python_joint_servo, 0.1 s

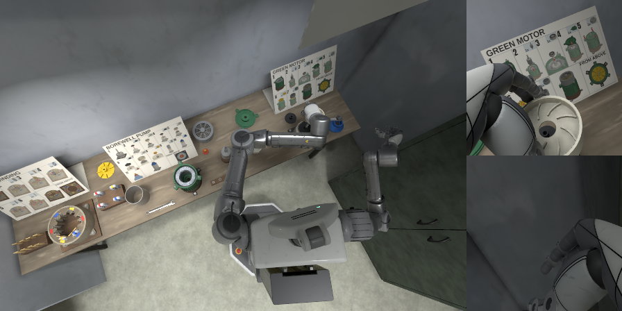R joints -3 39 16 133 7 -86 103, 520 -557 291, 76 12 -64, 16 -99 0, 21, tips 14 25 134, 16 77 136, 7 47 80, -11 43 71. L joints 76 5 -69 91 32 -94 115, 614 -241 277, 9 -33 -94, -97 -25 0, 84, tips 11 -1 134, 26 -101 136, 7 -102 135, -11 -46 60. Torso joints 812. Base. Camera 97 202 1436, 28 -1 -96, -7 -100 -1
right.servo_j([-0.050, 0.675, 0.278, 2.318, 0.118, -1.496, 1.801])
right.gripper.move(0.021)
right.move_thumb(0.014, 0.025, 0.134)
right.move_index(0.016, 0.077, 0.136)
right.move_middle(0.007, 0.047, 0.080)
right.move_ring(-0.011, 0.043, 0.071)
left.servo_j([1.334, 0.079, -1.201, 1.597, 0.558, -1.637, 2.012])
left.gripper.move(0.084)
left.move_thumb(0.011, -0.001, 0.134)
left.move_index(0.026, -0.101, 0.136)
left.move_middle(0.007, -0.102, 0.135)
left.move_ring(-0.011, -0.046, 0.060)
torso.move(0.812)
base.move(0.000, 0.000, 0.000)

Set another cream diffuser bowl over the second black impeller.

right.servo_j([-0.049, 0.675, 0.277, 2.318, 0.118, -1.497, 1.801])
right.move_index(0.016, 0.078, 0.135)
right.move_middle(0.007, 0.047, 0.081)
left.servo_j([1.309, 0.080, -1.220, 1.596, 0.535, -1.621, 2.017])
left.gripper.move(0.069)
left.move_thumb(0.010, -0.019, 0.135)
left.move_index(0.026, -0.093, 0.136)
left.move_middle(0.007, -0.091, 0.135)
left.move_ring(-0.011, -0.045, 0.061)
